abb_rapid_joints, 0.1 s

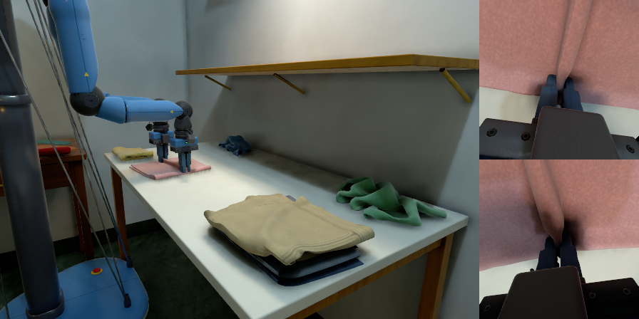R joints -4 -4 92 0 -88 -91, 403 -190 19, 0 0 -100, 99 10 0, 9. L joints -35 3 84 0 -87 -49, 382 1 19, 0 0 -100, -99 -10 0, 11. Torso joints 772. Base. Camera -36 -1271 350, 52 82 -25, 84 -54 0
T_ROB_R: MoveAbsJ [-4.4,-4.4,92.0,0.1,-87.6,-91.4], vmax, fine, tool0;
T_ROB_R: g_MoveTo 9.3;
T_ROB_L: MoveAbsJ [-35.4,2.8,84.1,0.0,-86.7,-48.8], vmax, fine, tool0;
T_ROB_L: g_MoveTo 10.8;
Set_torso [772.1];
Set_base [0.0,0.0,0.0];

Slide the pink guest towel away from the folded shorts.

T_ROB_R: MoveAbsJ [-3.9,-5.3,93.5,0.0,-88.3,-92.0], vmax, fine, tool0;
T_ROB_R: g_MoveTo 4.7;
T_ROB_L: MoveAbsJ [-36.1,2.4,85.1,0.0,-87.5,-48.0], vmax, fine, tool0;
T_ROB_L: g_MoveTo 5.1;
Set_base [0.1,0.0,0.0];
